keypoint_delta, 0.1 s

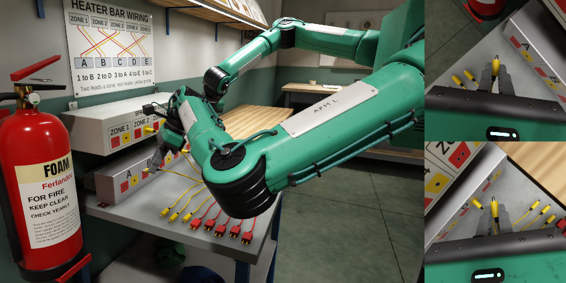R -33 263 1062, -24 87 44, 87 0 49, 12. L -160 306 720, -48 87 -14, -28 0 96, 12. Base. Camera 424, 1 30 95, 100 -3 0

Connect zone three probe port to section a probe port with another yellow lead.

R491486481498500492473500485 L501511506502500508489500529 B500500500
